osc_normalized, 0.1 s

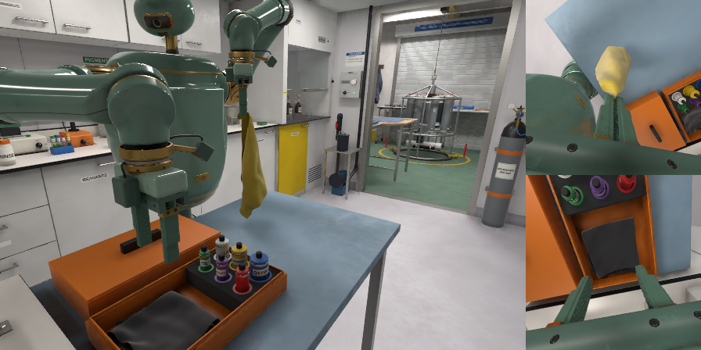R 493 -385 167, 0 -1 -100, 100 -2 0, 60. L 301 34 328, 0 1 -100, 70 -72 0, 3. Base. Camera 853 -594 391, -58 76 -29, 79 61 0

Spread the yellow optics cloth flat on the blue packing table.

[0.000, 0.000, 0.000, 0.000, 0.000, 0.000, -0.10, 0.000, 0.000, 0.000, 0.000, 0.000, 0.000, 1.00, 0.000, 0.000, 0.000]
